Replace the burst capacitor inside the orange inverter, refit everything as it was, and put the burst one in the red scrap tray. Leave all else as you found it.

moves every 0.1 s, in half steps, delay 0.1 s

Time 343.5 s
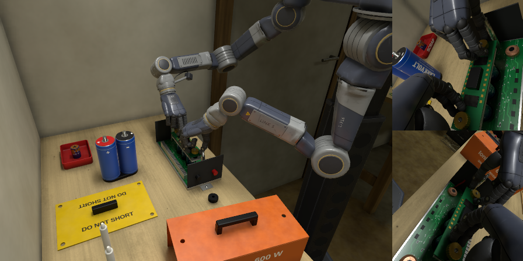C531 R486627466500600501563501422026t515526624i523567625m506567625r490541561l479540555e527573525 L502626433501600500598499481026t515474624i524433625m506433625r490460565l478460558e592603396

R502498500500400500500r500499503l500499503 L502500502500400500500e454496522
R502498500500392500500l500500502 L500500500498392500500l501500501
R502498498500410500500m500501500r500500502e462458433 L500498500498408500500
R502498498500454500500r500500502l501500501 L502496500498452500500
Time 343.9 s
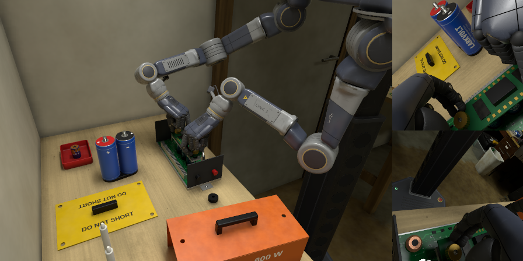C531 R486626466499600500598501479026t515526624i523568625m506567625r490540564l478539558e517565514 L502627433500600500589499546026t515474624i524433625m506433625r490460566l479460559e584602400

hold
hold
hold
R502498500
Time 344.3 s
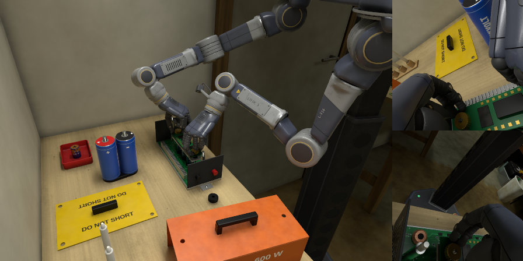C531 R486626465500600500600500500027t515526624i523568625m506568625r490540566l479539559e515562510 L502626433500600500577500564026t515474624i524433625m506433625r490460566l479461559e580601402

hold
L500502498
hold
hold
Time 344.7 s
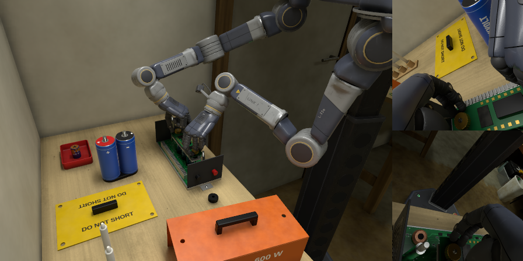C531 R486626466500600500600500499027t515526624i523568625m506568625r490540566l479539559e515562510 L502627433500600499577500564026t515474624i524433625m506433625r490460566l479461559e580601402

hold
Rt500504500i500497500m500496500 Lt500499500
Lt501486497i499506499m500505499r500500499l500500499
Ri500497500 Lt503466487i498516495m500515494r500500497l500500498
Rt500504499i500501500m500500499 Lt507452472i497524490m499523488l500500497
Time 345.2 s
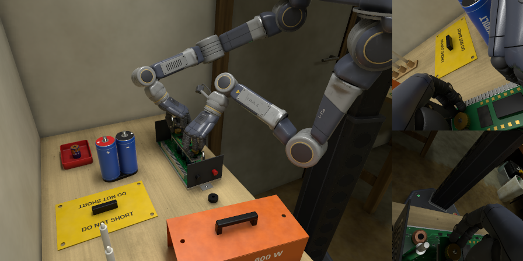C531 R486626466500600500600500499022t515528625i523565625m506564625r490540566l479539559e515562510 L502627433501600500577500564020t515470624i523436625m506436624r490460566l479461559e580601402

Rt502516496i499495499m500495498r500501498l500500499 Lt506456475i497521491m499519490r500500497
Rt502520494i499493498m499493497r500500497l500500497 Lt504464481i497517493m499515493r500500497l501499498
R504500500500522500500t503524491i499491497m499491496 L500498496502522502500t503469485i498515495m500512495r500500497l501499498
R504500500500568500500t503524490i499491497m499490496r500500497l501500497 L500498496502568500500t503473488i499512496m500510496r500500497l501499498
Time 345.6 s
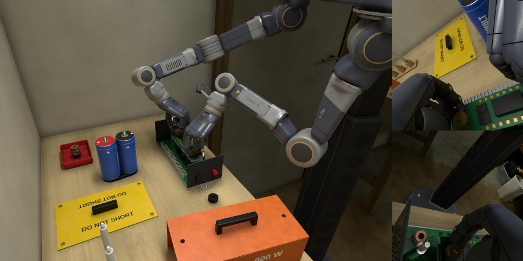C531 R486626466499600500600501499018t515530624i523563625m506563624r490540564l479539558e515562510 L502627434501600500577500564016t516467623i522437624m505438623r490460562l479460556e580601402

R506500499500600500500t503526490i499489497m500488496r500500497 L500496498500600500500t502477491i499509497m501507497r500500497l500500498
R506500499500604500500t503528489i499488496m500487495l501501498e551548574 L500498498500604502500t500485495i499505499m501503499l500500498
R504498500500600500500t503529488r500500497l500500498 L500498498502600504500t499494498i500501500m501500500r500499497l500500498
R504500500498600500500t503526490i498491497m500490496l500500498 L500498500502598502500t500492498i500503499m500501500l500499498
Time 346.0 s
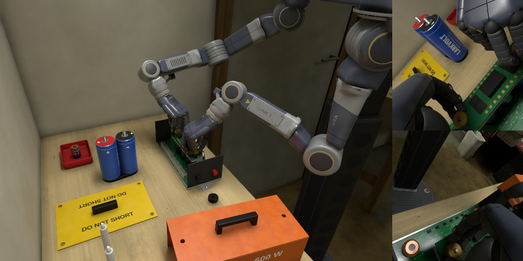C531 R486626466499600501575501434016t514531624i524562624m506563624r491540560l479540554e526573526 L502627433501600500600499497017t516468624i523436625m506437624r490460559l479459553e593603396

R504500498498600500500t503520493i498494498m500492497r499501497l500500498e581556551 L500498500500598502500t500488496i500505498m500504499r500499498
R504500498498602500500t503517495i499496499m500494498l500501498 L500498500500600502500t502479493i499509497m500508497r500499499l500499499e461494486
R504500500498608500500t502514496i499497499m499495498 L502498500500606502500t503473489i498512496m500510496
R504500498500612500500t502511497m500496499r500501499l500501499 L502498500502612500500t503471487i498512496m500511495r499498499
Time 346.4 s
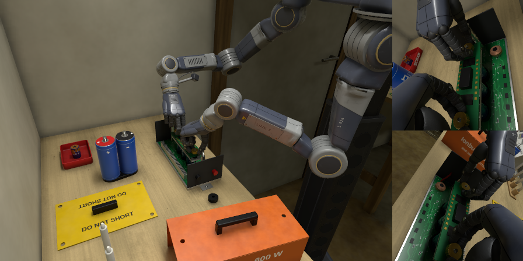C531 R486626466500600501518501402017t514531624i523563624m507563624r490541557l479540552e540582534 L502627433501600500577499437018t515469624i524437624m506437624r490459557l478458551e589603395

R502500498500614500500t502510497i499497499m500495498l500501499 L502498502502616500500t503470487i498514496m499512495
R502500498500616502500t503513496i500495499m500493498r500502499 L502498502500618500500t503471488
R502500498500614502500t503517495i499494498m499492497 L502498502500616500500
R502498500500612502500t504522492i499492497m499490496 L502498502500612498500t502477492i498510497m501509497
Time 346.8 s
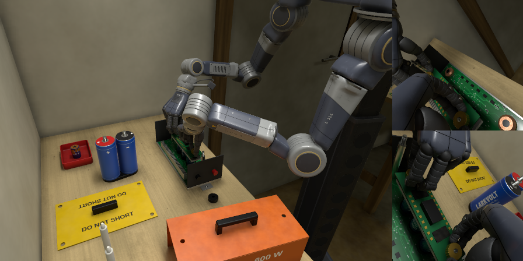C531 R486626465500600501430501429018t514531624i523563625m506564624r490542556l478541551e566598524 L502627433499600500492500400016t516468624i524437625m505438624r490457556l478458551e564595389

R502498500500608502500t504521493i499493498 L504498502500606498500t500481494i499508498m501506498
R500498500500594502500i499492498m500490496 L504498502500594500500t499485495i499507498m501504498
R500498502500556502500t505522493m500489496 L504498502500556500500t498493498i500503499m500501500
R500498502500520502500 Lt498494498i499502499
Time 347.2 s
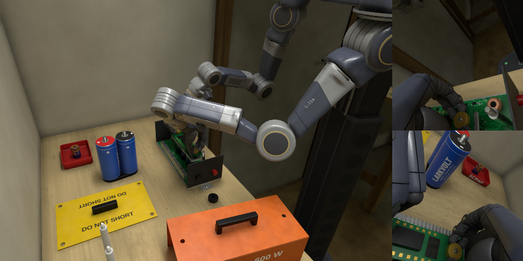C531 R486626465500600500401500488017t513531624i524562624m506563624r490543556l478541551e570601515 L502627433500600501431500428017t516469624i524436625m506437624r490457556l478458551e550585390

Rt506519494i499494498m500491497 Li499503499m500501500
Rt506516495i499496499m500493497l500501500 Lt499488497i499505499m500503499
Rt504510497i499498499m500495498 Lt499490497i500504499
R502498502502496500500t500503500i500499500m500498500l500499500 L504498500498496500500t500497500i500501500m500501500
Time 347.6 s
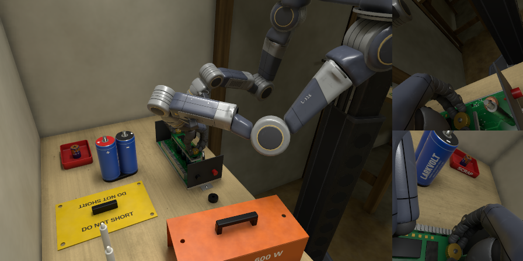C531 R486626465500600500400500497017t514530624i524562625m507563625r490543556l478542551e570601514 L502627433500600501425501433018t516470624i523436625m506437625r490457556l478458551e549584391

R502498502502484500500t499500500i500501500m500501500l500499500e499498510 L504498500498484500500t500501500i500499500m500499500
R502500502500450500500t499498500i500502500m500502500 L504500500500448500500t500502500i500497500m500497500
R502500500500416500500t499498500i500503500m500503500e497492536 L504500500500414500500t500502500
R504500500500398500500i500502500 L504500500500398500500
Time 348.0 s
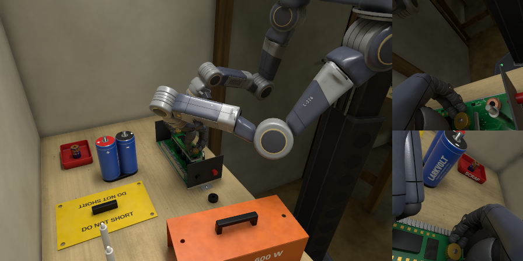C531 R486627465500600500405500470022t513528624i524564625m507565625r490543556l478541551e570601518 L502627433500600500446500416023t515472624i523434625m506435625r490457556l478458551e557590389

R502500502500392500500i500500499m500501500 L502500500500392500500i500501500
R502500502500388500500t501499500i499500500r500499502l501500501 L500500500500390500500i500501500
R502500502500386498500i500501501r500500503l501498502 L500498500500388500500t500501500i500500501m500499500r500501502l500500502
R500498500500386498500i500501501r500499502 L502498498500386500500i500499500r500502506l500500503
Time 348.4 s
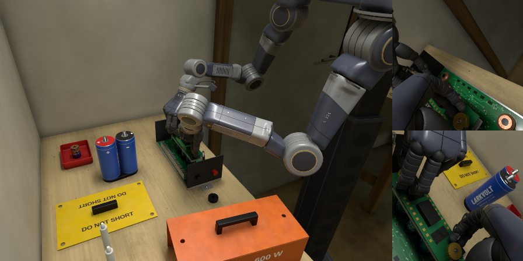C531 R486627466500600501457501410024t514527624i523566625m507567625r490542557l478541551e554590533 L502627433500600500525500403024t516473625i524434625m506434625r490457556l478458551e578601392

R500498498498388498500t500498500r500500502l500500502 L502500500500388500500i500499500l501502505
R502498498498394498500t500499500r500499501l500500501 L502500500498394500500l501502504
R502498498500400500500 L502498500498402500500i500499500r500500502l500501502
R502498498500402500500r500499501l500500501e415440453 L502498502500404500500m500499500r500500502l500500502
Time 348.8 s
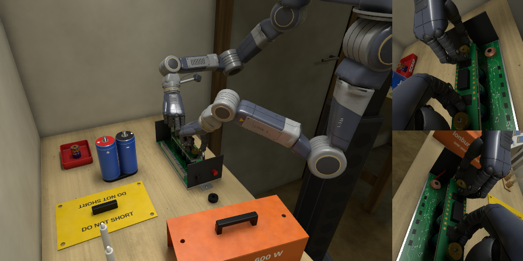C531 R486627466500600501537501407026t514526625i524566625m507567625r490542560l478540554e533577530 L502627433501600500589499453026t515474624i524433625m506433625r490459562l479460556e592603395

R502498498500404500500r500500502l500500503 L502500502500404500500r500500502
R502498500500404500500i500501500m499501500r500498503 L502500500498404500500r500500502l500500502
R502500500500398500500t501500500r500498503l500500503 L502500500498398500500r500500502e446492525
R502500500500392500500r500499503l501500502 L502498500500392500500
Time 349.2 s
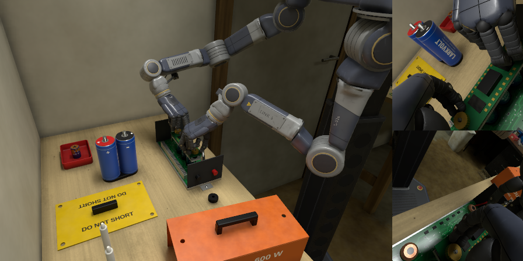C531 R486626466500600500590500457026t514526624i524567625m506567625r490540562l478539556e518566516 L502627433501600500597499524027t515474624i524433625m506432625r490459564l478460558e587603398

R502498498500424500500r500501503 L502498500500424502500l501501501
Rr500500502l501500502 L502498500498468500500
Rr500500502
R504498502500500500500r500500501 Lr500500501
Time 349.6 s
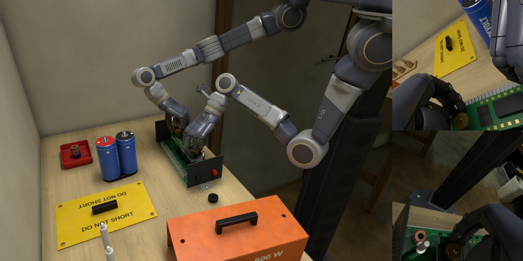C531 R486627465500600500600500500027t515526625i524567625m506568625r490540565l479539558e515562509 L502626433500600500577500564027t515474624i524433625m506432625r490459565l479461559e580601402

R502498500
L500500498
hold
hold
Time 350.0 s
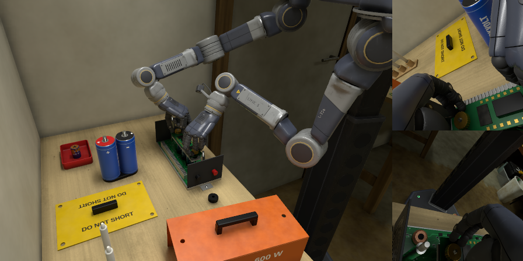C531 R486626466500600500600500500027t515526624i524567625m506568625r490540566l479539559e515562509 L502626433500600500577500564027t515474624i524433625m506432625r490460566l479461559e579601402

Rt500502500i500498500m500498500 Lt500496500i500504500m500504500
Rt501513497i499495499m500495499r500501499l500500499
Rt500502500i500499500m500499500r500501500l500499500 Lt500497499i500501500m500501500
Rt501510497i500496499m500496499 Lt501484495i499505498m500505498r500500498l500500499
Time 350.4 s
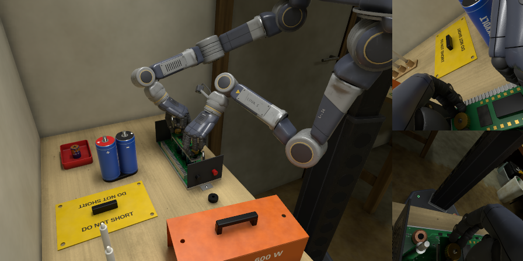C531 R486626466500600500600500500020t515529624i523564625m506565625r490540566l479539559e515562509 L502626433500600500577500564022t515472625i524436625m506435625r490460566l479461559e579601402

Rt503526490i499488496m500489495r500500498l500500498 Lt502478492i499508497m500508496r500500497l501500497
Rt505540480i497481492m499482491r500500497l501500497 Lt501481494i499507498m500506497
R506498499500518502500t505537482i497483494m499484493 L502498498500518502500t502476491i499510497m500509496r500500497l501499497
R506498499500564502500t504536483r500500497l501501497e516518547 L502498498500564500500t502472489i498512496m500511496r500500497
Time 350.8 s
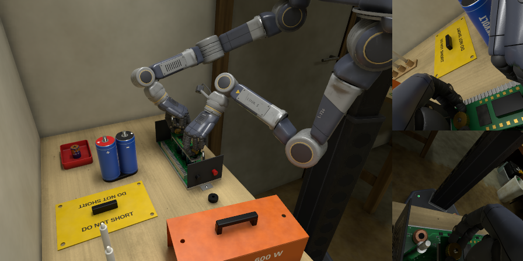C531 R486627466500600500600500498016t516532623i523562624m505563624r490541564l479539557e516563511 L502627434500600500578500563018t516469624i523437624m506437624r490460563l479461557e581601401

R506498497500598500500t504533485m501486494 L502498498500598500500t502470487i498513495m500512495l500500498
R506498497498604500500t505530487i498486495m501488495r500500497l500500498 L502498498500606502500t501469486i498513495r500500497l500500498
R504498498498602500500t508523491i499491497m501491496r500500497l500500498e563550571 L502498498502602502500t500472488i498512496m500510496l500500498
R502498496498600500500t510516495i499496499m500494498l500500498 L500498500502598502500t497479492i499510497m500507497r500499497l500499498
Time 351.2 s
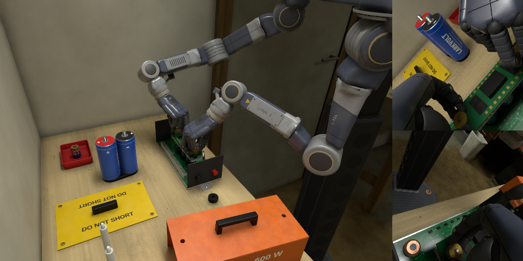C531 R486627466499600501576501435015t509532623i523561624m506563624r491540560l479539554e526572526 L502627433501600500600499499016t519467623i523437624m506438624r490460560l479460554e593603396

R502498496498598500500t511511498i499498500m500496499r499501497l500501498 L500498500500598502500t495486495i499507498m500504498r500499497l500499498
R502500498498602502500t510508499i499499500m499497499e588556542 L500498500500602502500t495485495l500499498e463498487
R502500498500608502500t508506499i499500500m500498500l500501499 L502498500500608500500t495484495r500499498
R504500498500612500500t505504499m500499499r500502499l500501500 L502498500500612500500t494482494i499508498m500505498l500499499
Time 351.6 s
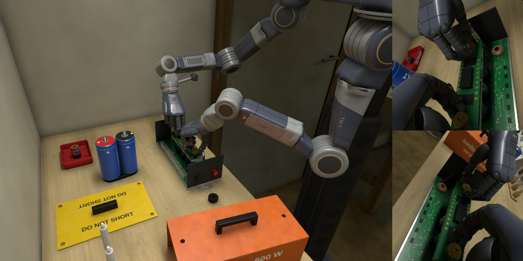C531 R486627466500600501510501401018t515531624i523563625m506564625r490541557l479540552e545584535 L502627433500600500572499430016t520468623i523437624m506437624r490459557l478459551e586602394

R502500498498614500500m500498499r500501500 L500498498502616500500t493480492i499508497m500508497r500498499
R500500498500616502500t500506498i500497499m499495498 L496498496502616502500i499505498m500509496
R498498498500614502500t500510497i500495498m499493498 L494498497500614502500t490485494i500503499m500509497
R496498500500610500500t500517494i499492497m500490496 L492496497500612500500t488486494i500501500
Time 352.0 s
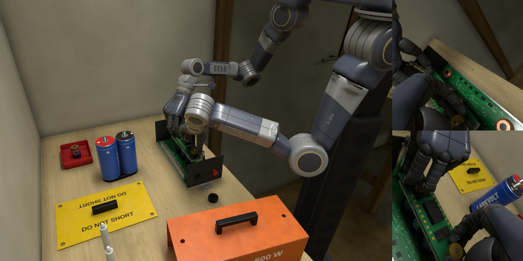C531 R487627465500600500431500428018t517531624i523562625m506565625r490542557l478541552e566597526 L503627433500600500494500400009t523463622i523442623m506437624r490457556l478458551e566595389

R496500504500606500500t503525491i499491497m500487495 L492496499500608500500m500510497
R498500504502598502500r500501499l500500499 L490494503500596502500t494488496i499504499m500509497
R499498506502562502500t503521493i499495499 L490494505498558502500t493495499i500502500m500507498
Rt501518493m499485494 L492496505498522500500t491503502i500501501m500505499
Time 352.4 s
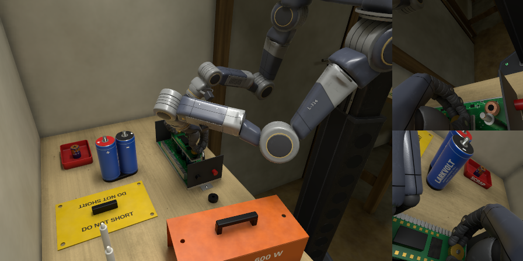C531 R487626464500600500400500492011t518536623i523557623m507566625r490543557l478541551e569601515 L503627433500600501428501430000t526452619i523442623m506437624r490457556l478458551e550585390

R497500514t499512495i499500500m499489495r500500499l500501500 Lt489507503i500500501m500503499
Rt498508498i500502501m499491497 Lt489510503i500499500m500502499
R497500512502502500500t499504499m499494498 Lt490511504i500499500
Rt500502500i500499500m500497499l500499500 Lt490514504i500496500m501499500r500501502l500501501
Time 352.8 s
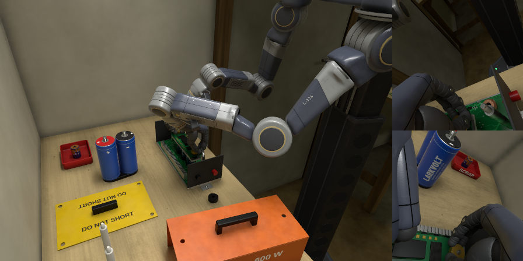C531 R487626464499600499400499496013t517535623i523559624m507567626r490543556l478542551e569601515 L503627433501600501425501434000t527453619i523440624m506437625r490457556l478458551e549585390

Rt501500500i500499499m500500499r500500501 Lt489521506i500492501m501494501r500502506l501502505
Rt500499499i500501499m500502499 Lt488525506i500489501m500491501r500501506l500501505
Rt500498500i500502500m500503500 Lt487527505r500501504l500501504
R497502510t499497500i499503500m500503500 Lt485531505m500496500r500500502
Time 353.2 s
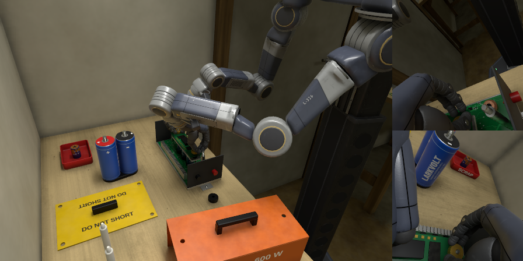C531 R487626464499600500400499497017t518533623i524561624m507569625r490543557l478541551e569601515 L504626433501600501425501434010t527455620i523431625m506430625r490459561l478460555e549585391

Rt498490500i499508500m500505500r500498503l500500503 Lt482534505r500500502l500500502
Rt497488500i499510500m500502500r500498504l501499503 Lt480537504
Rt497492501i500510501r500497504l501498506 Lt477540503r500500502l501500502
Ri501504501m499499500r500498504l501499504 Lt475543502
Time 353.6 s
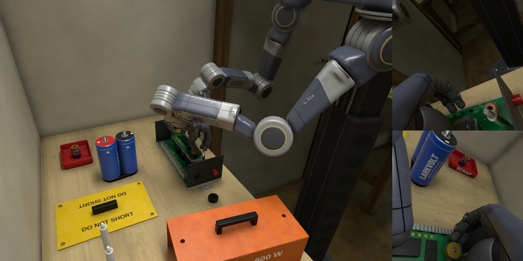C531 R487626466499600500400499497035t516522624i523571625m507573625r490541560l478540554e569601515 L505626434501600501425502433018t526461620i523428626m506428625r490459564l478460558e549585391

Ri501500500 Lt473544500r500500502
Rt500501500i500498500r500500502l501500502 Lt472543499r500501501l500501501
R494502499r500500502l500500502 L478502496
R494492501e489496509 L490492499t489512498r500501501
